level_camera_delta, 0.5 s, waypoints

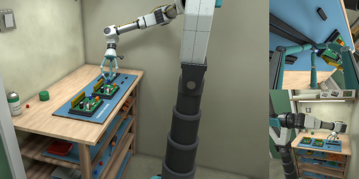R -151 530 1283, -4 80 -60, -4 -60 -80, 17, tips 0 -15 200, 13 6 199, -14 6 198. Base. Camera 567, 1 42 91, 100 -3 0

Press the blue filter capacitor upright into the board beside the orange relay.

R500484501500502500506t500495500i502503501m498503501 B500500500
